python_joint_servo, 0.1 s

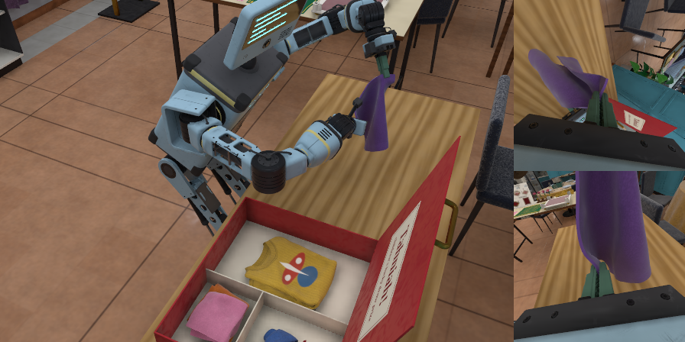R joints 122 26 -91 100 -65 30 -28, 503 100 1033, 5 88 -47, 100 -4 4, 3. L joints 140 50 -76 101 -79 76 109, 556 181 1195, 48 -45 -75, 62 -44 66, 3. Torso joints 383. Base. Camera 794 -1297 2056, -32 67 -67, 90 44 0
right.servo_j([2.131, 0.453, -1.596, 1.750, -1.128, 0.522, -0.491])
right.gripper.move(0.003)
left.servo_j([2.437, 0.870, -1.320, 1.760, -1.381, 1.331, 1.908])
left.gripper.move(0.003)
torso.move(0.383)
base.move(0.000, 0.000, 0.000)

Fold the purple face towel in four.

right.servo_j([2.223, 0.480, -1.638, 1.787, -1.156, 0.576, -0.410])
right.gripper.move(0.002)
left.servo_j([2.448, 0.877, -1.327, 1.777, -1.377, 1.354, 1.971])
left.gripper.move(0.002)
